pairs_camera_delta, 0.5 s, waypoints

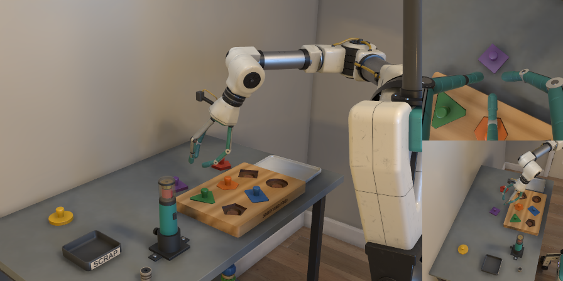R -38 54 1375, -45 78 43, 66 -3 75, 33, tips 0 -23 200, 20 11 200, -20 12 199. Base. Camera 1425, 0 -93 -36

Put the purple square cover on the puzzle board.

position x=-63 y=+17 z=+28 rotation rx=-0.1 ry=-0.7 rz=-0.6 grip=+1 thumb thumb_x=+0 thumb_y=-1 thumb_z=+0 index index_x=+0 index_y=+0 index_z=+0 middle middle_x=+0 middle_y=+0 middle_z=+0 | base forward=+0 left=+0 turn_left=+0.0
